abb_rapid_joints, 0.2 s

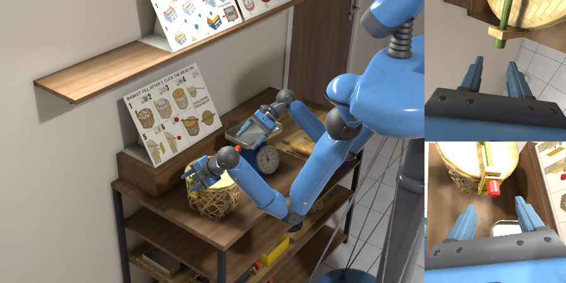R joints -27 20 114 30 -91 118, 514 129 1010, 29 71 -64, 90 1 43, 68. L joints 46 17 126 29 -105 63, 486 487 1023, 70 5 -72, -72 -1 -70, 43. Torso joints 624. Base. Camera -560 1600 2140, 55 -65 -53, -76 -65 0
T_ROB_R: MoveAbsJ [-26.9,19.8,114.1,30.0,-91.4,118.2], vmax, fine, tool0;
T_ROB_R: g_MoveTo 68.4;
T_ROB_L: MoveAbsJ [46.1,16.8,126.2,28.8,-105.0,62.9], vmax, fine, tool0;
T_ROB_L: g_MoveTo 42.7;
Set_torso [624.3];
Set_base [0.0,0.0,0.0];

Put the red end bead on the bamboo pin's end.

T_ROB_R: MoveAbsJ [-26.0,20.7,121.4,28.8,-99.1,121.6], vmax, fine, tool0;
T_ROB_R: g_MoveTo 94.0;
T_ROB_L: MoveAbsJ [47.8,19.9,128.5,24.4,-108.3,62.8], vmax, fine, tool0;
T_ROB_L: g_MoveTo 82.7;
Set_base [0.0,-0.1,0.0];
